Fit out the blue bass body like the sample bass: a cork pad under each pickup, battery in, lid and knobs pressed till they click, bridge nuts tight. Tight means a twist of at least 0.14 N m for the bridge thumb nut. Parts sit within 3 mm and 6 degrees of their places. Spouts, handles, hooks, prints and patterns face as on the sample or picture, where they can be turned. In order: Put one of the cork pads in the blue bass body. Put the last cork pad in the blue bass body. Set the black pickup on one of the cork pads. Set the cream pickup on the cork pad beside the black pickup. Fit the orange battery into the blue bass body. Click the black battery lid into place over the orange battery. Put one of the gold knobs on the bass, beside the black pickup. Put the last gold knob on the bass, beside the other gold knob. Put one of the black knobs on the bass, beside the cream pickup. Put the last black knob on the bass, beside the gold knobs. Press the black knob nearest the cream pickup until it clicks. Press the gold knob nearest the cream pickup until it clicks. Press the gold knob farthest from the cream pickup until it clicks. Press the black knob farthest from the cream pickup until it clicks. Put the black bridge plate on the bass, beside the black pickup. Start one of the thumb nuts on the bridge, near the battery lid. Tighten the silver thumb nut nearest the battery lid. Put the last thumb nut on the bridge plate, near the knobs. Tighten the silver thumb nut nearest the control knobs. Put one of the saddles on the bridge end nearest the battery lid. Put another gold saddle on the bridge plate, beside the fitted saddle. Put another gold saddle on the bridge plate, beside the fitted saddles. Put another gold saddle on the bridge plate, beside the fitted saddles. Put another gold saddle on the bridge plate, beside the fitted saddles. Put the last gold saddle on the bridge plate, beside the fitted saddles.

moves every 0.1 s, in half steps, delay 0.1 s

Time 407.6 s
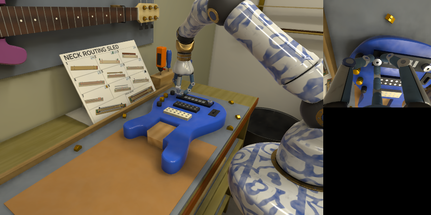C527 R528593473500600501559501419021t500483645i515509646m481511647e542503397

R500498500500432500500m499501499
R500500500499404498500
R502500499499394498500
R500500500499392498500t500498500i502501500
R500500500500392500500t500497501
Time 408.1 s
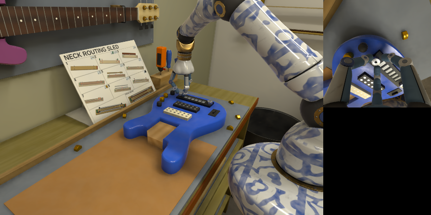C527 R528593473500600501596500472025t500481645i517510646m480512646e546501399

R500500500500392500500i502501500
R500498500499392498500t500498501
R499500498499392498500
R499500498500392500500
R500498500500392500500
